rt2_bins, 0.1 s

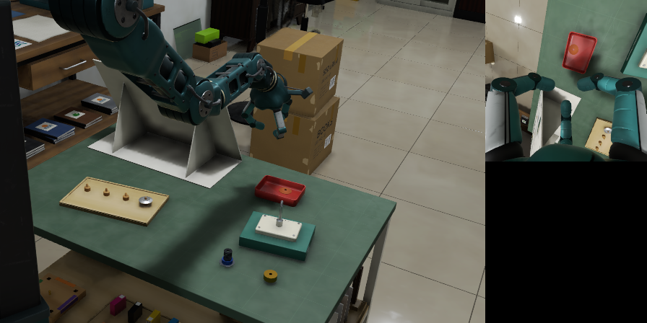R 673 260 196, 27 10 -96, -93 -21 -29, 39, tips 0 -28 136, 24 14 136, -24 14 136. Base. Camera -297 -812 871, 56 68 -47, 80 -60 7

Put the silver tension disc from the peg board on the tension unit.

0 110 134 122 127 132 127 187 128 128 128 128 128 128 128 128 128 128 128 128
